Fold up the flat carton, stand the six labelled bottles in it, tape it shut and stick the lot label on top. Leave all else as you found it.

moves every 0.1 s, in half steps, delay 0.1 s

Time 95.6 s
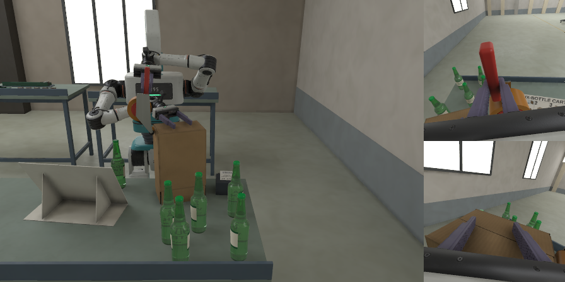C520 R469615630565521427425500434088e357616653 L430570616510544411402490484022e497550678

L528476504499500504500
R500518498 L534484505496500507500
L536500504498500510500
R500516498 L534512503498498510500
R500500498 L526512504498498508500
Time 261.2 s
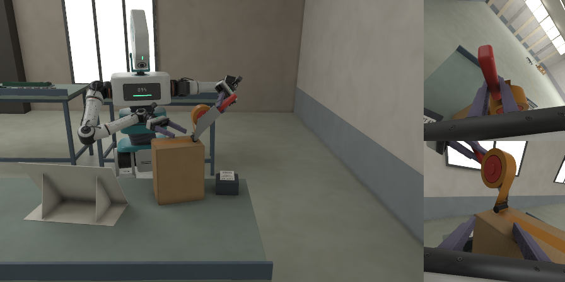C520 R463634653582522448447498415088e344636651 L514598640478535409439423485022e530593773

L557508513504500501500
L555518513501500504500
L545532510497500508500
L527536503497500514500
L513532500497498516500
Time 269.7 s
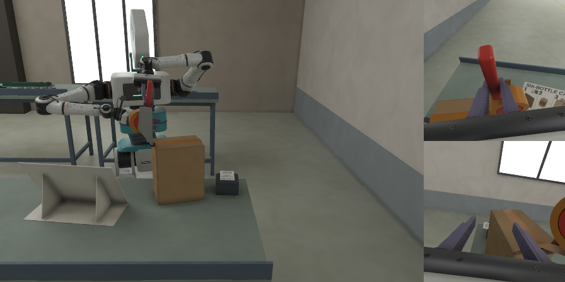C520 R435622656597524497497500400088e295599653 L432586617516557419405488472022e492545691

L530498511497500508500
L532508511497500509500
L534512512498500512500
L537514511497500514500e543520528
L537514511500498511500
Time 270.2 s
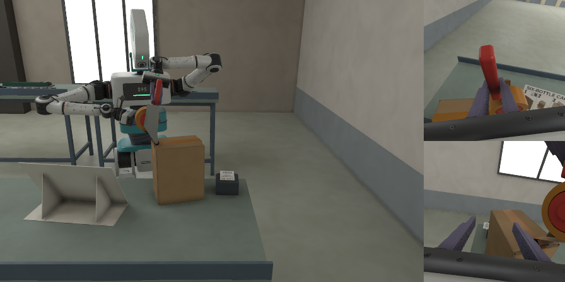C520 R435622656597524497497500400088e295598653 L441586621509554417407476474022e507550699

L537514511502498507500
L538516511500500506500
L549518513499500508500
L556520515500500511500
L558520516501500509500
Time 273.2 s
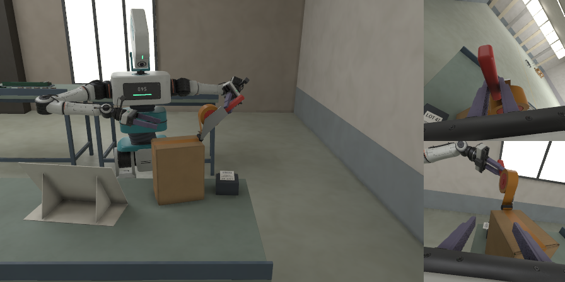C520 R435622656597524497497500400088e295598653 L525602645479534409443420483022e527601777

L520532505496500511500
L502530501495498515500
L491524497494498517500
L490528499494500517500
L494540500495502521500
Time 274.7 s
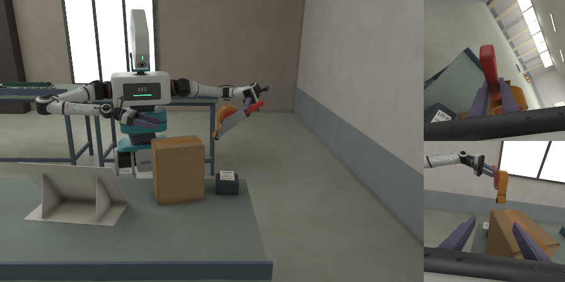C520 R435622656597524497497500400088e295599653 L547603652474528407455412486022e527605777

L531440509
L513470505
L502492501497500501500
hold
hold
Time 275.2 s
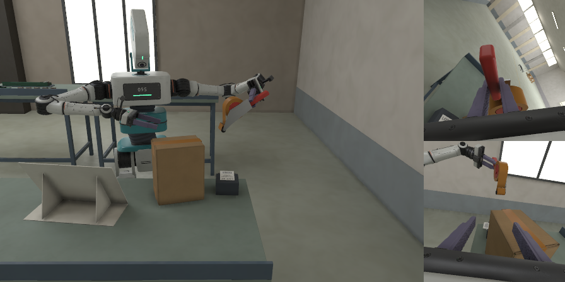C520 R435622656597524497497500400088e295599653 L552593653476529407452413486022e529602773

L518478504498494493500
L540456512498486482500
L564434524498478474500
L580420537497472471500
L583414552498468474500
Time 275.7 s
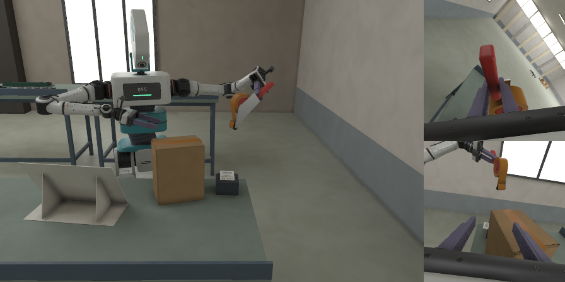C520 R435622656597524497497500400088e295599653 L563583657492531405440423479022e530601773

L581418566498464480500
L576424580496462486500e499504502
L568428590495462490500
L559432597494462494500
L550436604492462497500
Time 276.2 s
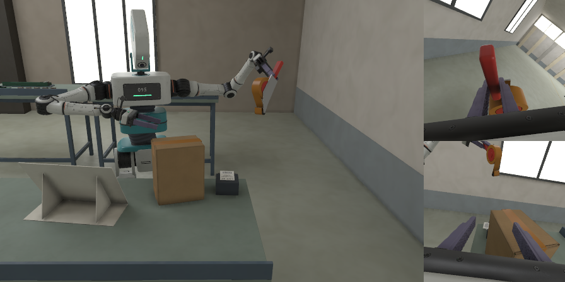C520 R435622656597524497497500400088e295599653 L584562677530529409439433458022e530600773

L541440612491462501500
L534444616490462503500
L529448618490462505500e497506503
L524454621488462504500e501504498
L518458623485464505500
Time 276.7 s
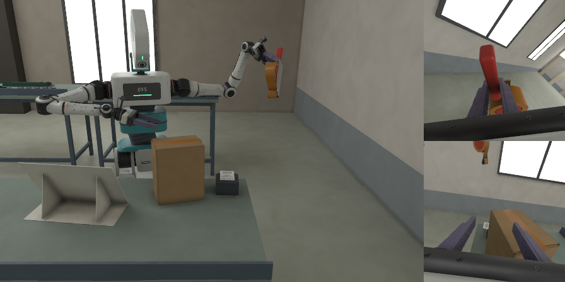C520 R435622656597524497497500400088e295599653 L595547709560525424458429443022e529600775

L516462624485464507500
L513468625484464509500
L511474627484464509500
L509480630482464510500e502494494
L509484632479464512500e504492489
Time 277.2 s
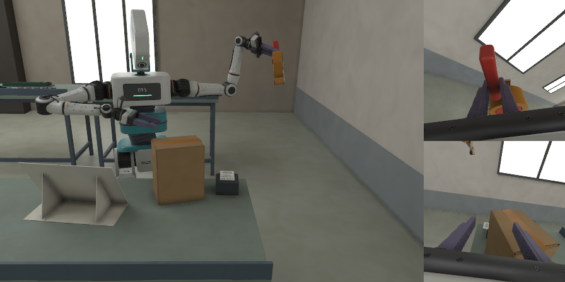C520 R435622656597524497497500400088e295599653 L600539747583522448487418444022e530597774

L507492632476462513500e507486487
L505500631476462515500e508484482
L505510631476462515500e512480479
L506516629473462516500e510468465
L506530627468462519500e515452452
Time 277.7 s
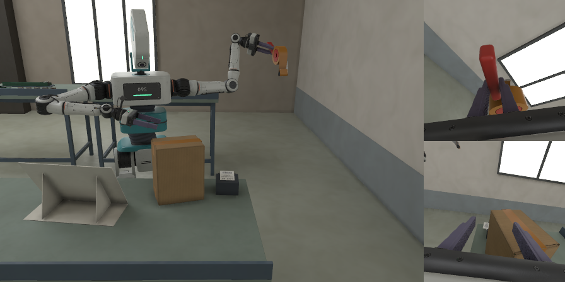C520 R435622656597524497497500400088e295598653 L602540780592526472513409460022e531592770

L506542621465464522500e510438446
L507558613462466525500e502444465
L510572603459466526500e495456483
L514590587458468528500e494470494
L515602567458472528500e494474494
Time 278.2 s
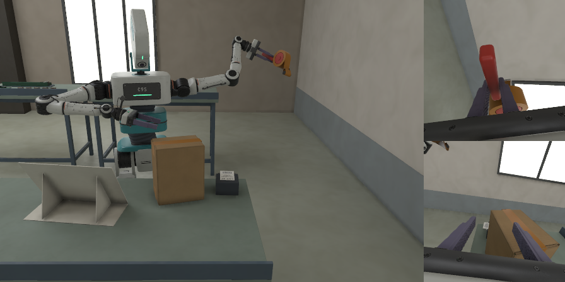C520 R435622656597524497497500400088e295599653 L606561813589545492545411506022e533576761

L516610539458476528500e497490497
L516616514458482528500e499514508
L518620490461488527500e503540510
L517614470464492525500e505544504
L511592463472496520500e505518487
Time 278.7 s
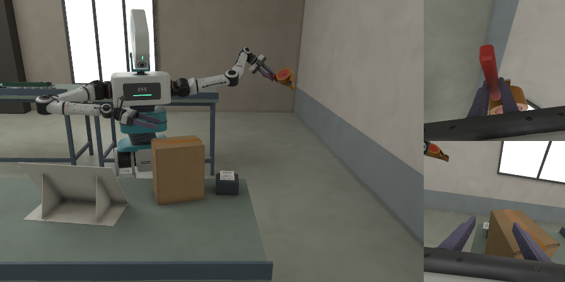C520 R435622656597524497497500400088e295599653 L610591816577563487562433541022e533579762

L505570461480500514500e504492476
L503560456483504513500
L503570448481504517500
L503586431478506520500
L501592413478508520500
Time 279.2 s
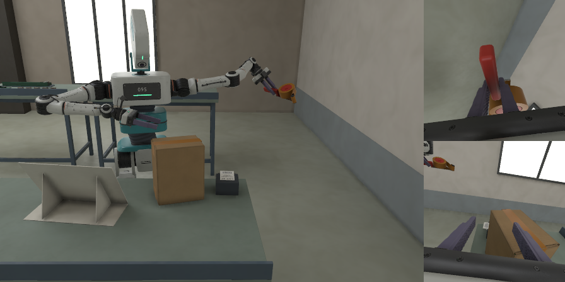C520 R435622656597524497497500400088e295599653 L612613804564572474573454551022e534580758

L493588404480510521500
L486580400483514524500
L481574398484516526500
L473568395484518526500
L466562393484520526500
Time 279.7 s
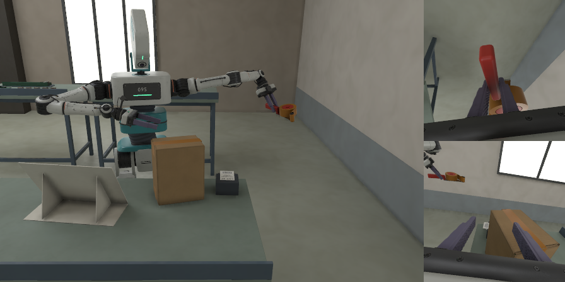C520 R435622656597524497497500400088e295599653 L609637777540581457586481547022e535577748

L465546405486518523500
L470530428490514518500
L479514457492510510500
L491502484
L498498499496500499500
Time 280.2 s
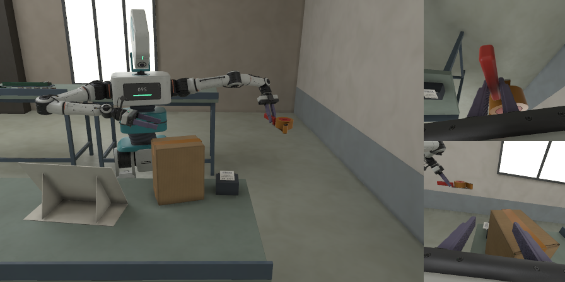C520 R435622656597524497497500400088e295599653 L601647758519583447594501535022e535577743

hold
L500496500497500497500
B500500498
B500500493
B500500487
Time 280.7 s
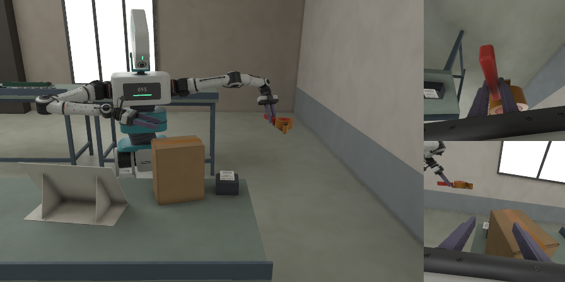C520 R435622656597524497497500400088e295599653 L601647757519582447594500535022e535577743

B501500480
L501496498 B501500474
R498500499 L499496496497500497500 B502500467
B502500461
B502500456
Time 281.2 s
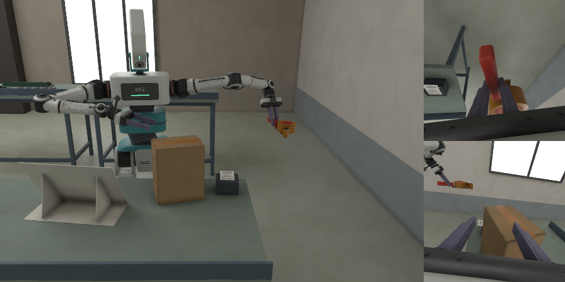C520 R426622652596524487487500401088e288599662 L602647736515582445597500526022e534577730

B502500450
L500496500 B502500445
R498500500 B502500440
B502500436
L498496498 B502499432
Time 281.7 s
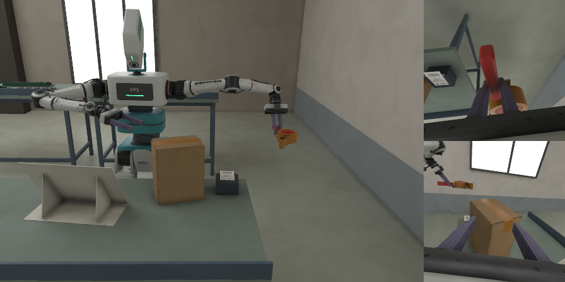C520 R407622647591524468467500406088e274598684 L597647692503582443600500505022e530577702

B503499428
B503500425
R498500500 B503500423
B503500421
B503500418
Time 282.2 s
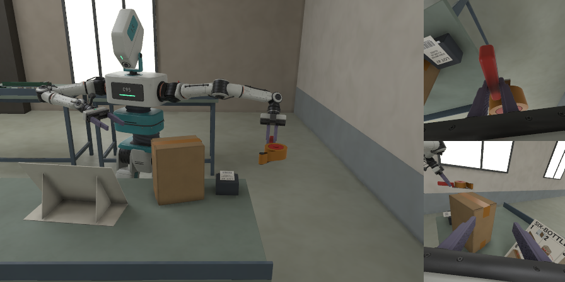C520 R380622646579524443441500419088e263598719 L575648636487582445597500476022e514576665

B503500417
B503500417
L500496500 B504500417
L500496500497500499500 B504500417
B503499418
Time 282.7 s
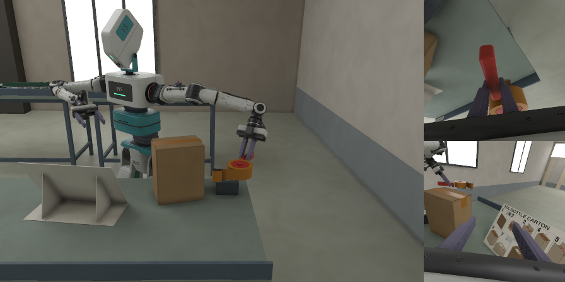C520 R348622656554524419417500444088e265598769 L527647579468582453583500444022e476576624

B503499420
B503500422
B503500425
B503500428
B503500431
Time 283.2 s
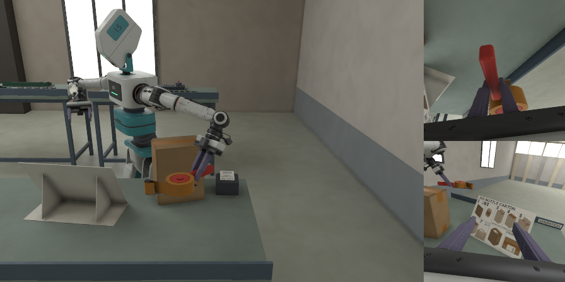C520 R325622672528524407404500471088e279598805 L474648546456582464563500422022e438576605

B502500434
L502496501 B502500439
B502500444
B502500449
B502500454
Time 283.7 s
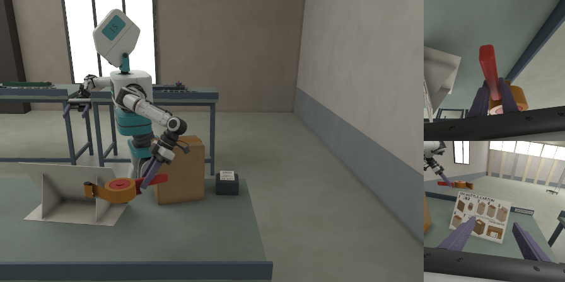C520 R313622688508524403400500492088e293598825 L432647533450582474545499411022e412576598

L502496501 B502500460
B501500466
B501500472
R501498498 L502496501 B501500479
B501500485
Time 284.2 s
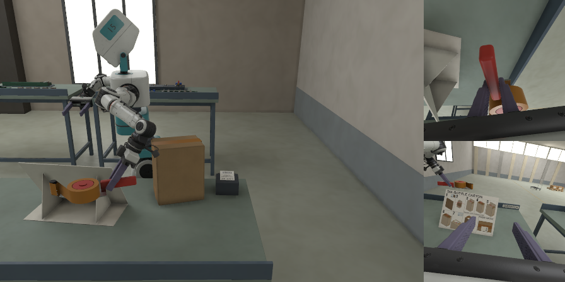C520 R306622699495524403400500506088e307598839 L404647530447582481533499405022e391576597

L502498501499500504500 B500500492
hold
R502500501
L500496500
hold
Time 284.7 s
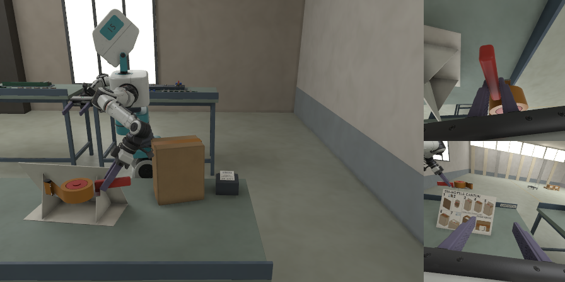C520 R305622700493524403400500508088e309598841 L400647529446582482531500405022e388577597

L500496500
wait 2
R500502500 L500500500
R499512502e500512500 L499510502e500512500
R499528502e500528500 L499524502e500528500
R500542500e500542500 L500536500e500540500
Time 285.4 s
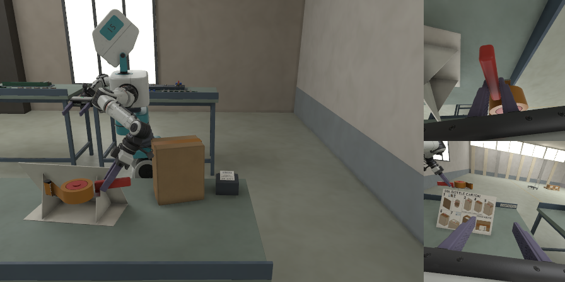C520 R305623700493524403400500508088e309600841 L400649529446582482531500405022e388578597

R500546500e500546500 L500544500e502540499
R500542500e502542501 L500542500e504536501
R499536502e500536500 L500532500e502534501
R499534502e500534500 L500528500e499536502
R499536502e500538500 L500534500e500536500
